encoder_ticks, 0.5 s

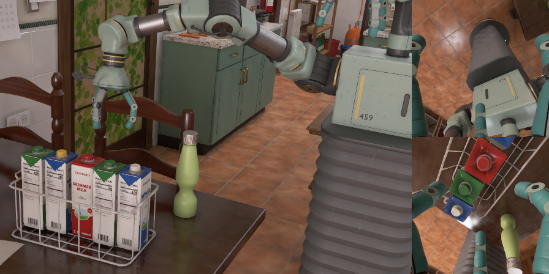R joints 124 29 116 63 28 83 -110, 432 -673 1106, 18 2 -98, -98 -10 -18, 99, tips 0 -57 147, 49 29 147, -49 29 147. L joints 147 -7 -103 50 -92 146 -87, 378 -71 1437, 0 0 -100, 0 -100 0, 142, tips 0 82 147, 71 -41 147, -71 -41 147. Torso joints 424. Camera 1591 101 1574, -87 -36 -34, -41 91 8
3461,2376,3368,2770,2372,2993,801,99,0,-57,147,49,29,147,-49,29,147,3723,1970,882,2613,1003,3711,1060,142,0,82,147,71,-41,147,-71,-41,147,424

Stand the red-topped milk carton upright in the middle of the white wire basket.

done
